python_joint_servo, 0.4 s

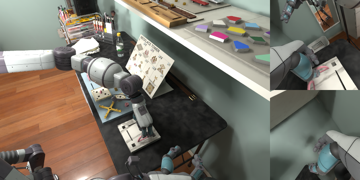R joints 39 21 46 121 33 -66 67, 648 -642 996, 90 31 -30, 32 -95 0, 45, tips 21 26 153, 30 91 154, 6 91 154. L joints 108 -4 -85 71 90 -55 -29, 668 -398 825, 3 -4 -100, 14 99 -3, 18, tips 21 -39 153, 34 -77 155, 9 -78 155. Torso joints 360. Base. Camera 372 -719 1540, 44 57 -70, 78 -63 -2
right.servo_j([0.682, 0.361, 0.795, 2.109, 0.582, -1.144, 1.162])
right.gripper.move(0.045)
right.move_thumb(0.021, 0.026, 0.153)
right.move_index(0.030, 0.091, 0.154)
right.move_middle(0.006, 0.091, 0.154)
left.servo_j([1.883, -0.078, -1.486, 1.233, 1.574, -0.957, -0.507])
left.gripper.move(0.018)
left.move_thumb(0.021, -0.039, 0.153)
left.move_index(0.034, -0.077, 0.155)
left.move_middle(0.009, -0.078, 0.155)
torso.move(0.360)
base.move(0.000, 0.000, 0.000)

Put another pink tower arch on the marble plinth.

right.move_thumb(0.022, 0.025, 0.153)
left.servo_j([1.952, 0.156, -1.535, 1.544, 1.433, -0.904, -0.113])
left.gripper.move(0.023)
left.move_thumb(0.022, -0.036, 0.153)
left.move_index(0.034, -0.079, 0.155)
left.move_middle(0.009, -0.080, 0.155)
